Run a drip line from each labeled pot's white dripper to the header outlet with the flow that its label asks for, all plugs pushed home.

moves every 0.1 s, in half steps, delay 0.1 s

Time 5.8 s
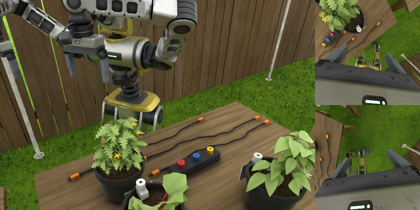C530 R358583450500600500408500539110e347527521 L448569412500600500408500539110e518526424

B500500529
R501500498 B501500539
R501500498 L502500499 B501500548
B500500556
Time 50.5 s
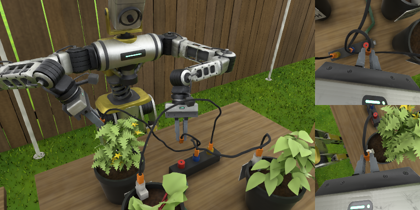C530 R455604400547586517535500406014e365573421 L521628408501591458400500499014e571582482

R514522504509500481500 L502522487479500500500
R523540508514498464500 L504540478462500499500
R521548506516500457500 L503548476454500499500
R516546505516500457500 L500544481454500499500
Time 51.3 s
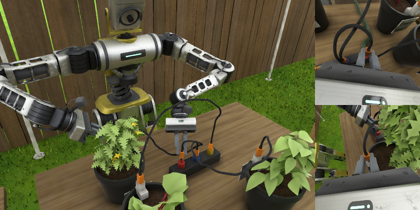C530 R460616402577558528535500406014e360577428 L521641403500565424400500499014e574598492

R500500500500500500500 L502500499
hold
hold
R500500500
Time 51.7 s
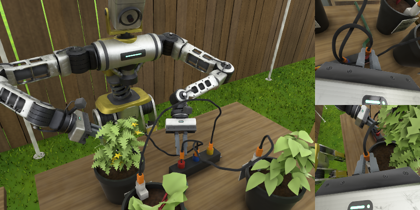C530 R460617401577557529535500406014e360577428 L521641403501564423400500499014e574599493

R501504502 L500502500
R501508502 L500506500
R501510502 L501512502
R500510500 L501512502
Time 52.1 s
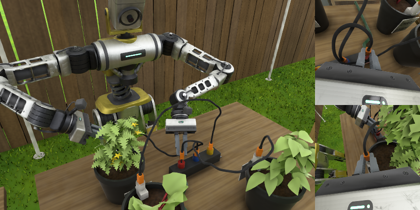C530 R460618402577557529535500406014e360577428 L521641403501564423400500499014e574599493

R500512500 L500512500
R500512500 L500512500
R500510500 L500512500
hold
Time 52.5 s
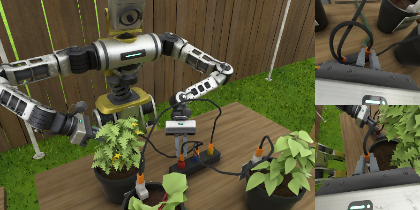C530 R460620402577557529535500406014e360577427 L521643403501564423400500499014e574600493

hold
R503518497 L501522498
R505530494 L503534495e493508496
R506534494 L504542493e493510496
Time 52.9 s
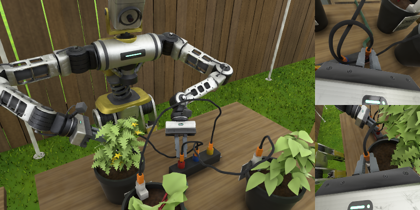C530 R460621402577557529535500406014e360577427 L521644403501563423400500499014e574601493

R508538491 L505546490
R508542491 L505550488
R510544491 L507554488
R510540491 L506554486
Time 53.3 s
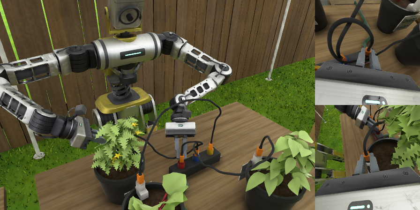C530 R460622402578555529535499406014e361577426 L521645403501561421400500500014e573602494

R510538491
hold
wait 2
R506526494 L503532491
R503514497 L503518495
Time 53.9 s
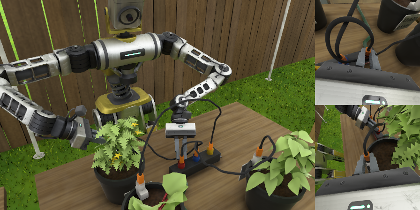C530 R460622402578555529535500406014e361578426 L521646403500562421400500500014e573602494

R502504499 L501506498
R501498502 L500496500
R501496502
L500494500
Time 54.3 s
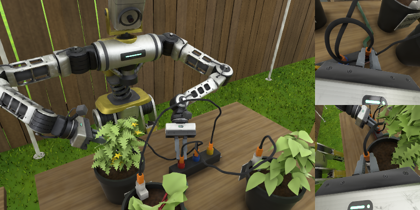C530 R460622402577557529535500406014e360578427 L521646403500564424400500499014e574602493

hold
hold
R499496502500498500526 L499494502500500500526
hold
hold
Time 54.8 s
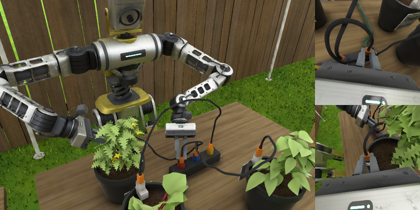C530 R460622402577557529535500406019e360577427 L521646403501565424400500499022e574601493

hold
R497502497 L501502502
R481488493 L500488519
R462472486 L499470538
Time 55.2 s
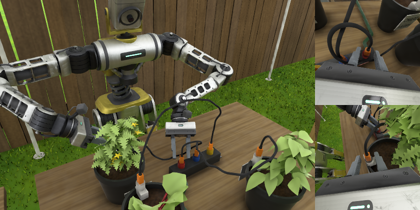C530 R460622402577557529536500407040e360577427 L521645403501565424400500499040e574601493

R441456478 L501452558e526474530
R429448472 L501442571e530468537
R432450475 L500444567e524470532
R444460480 L498454555e518476526
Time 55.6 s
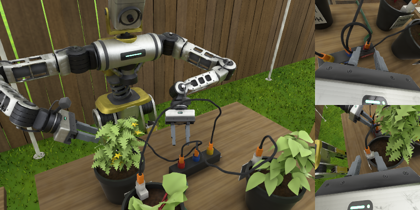C530 R448613398577557529535500406040e356576433 L521635415500565424400500499040e579596499

R469478488 L499474532
R490494495
hold
hold
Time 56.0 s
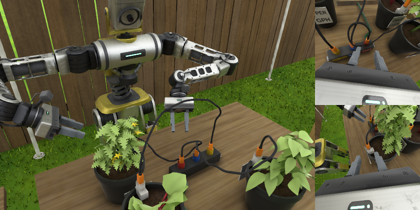C530 R441607395577557529536500407040e354575436 L521629422501565424400500499040e581593503

hold
hold
hold
hold
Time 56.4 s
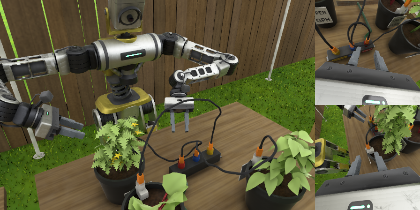C530 R441607395577557529536500407040e354575436 L521629422501565424400500499040e581593503

R500502500
hold
hold
hold
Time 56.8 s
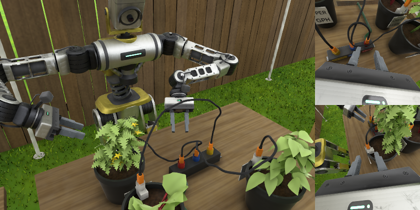C530 R441608395577557529536500407040e354575436 L521629422501565424400500499040e581593503

done
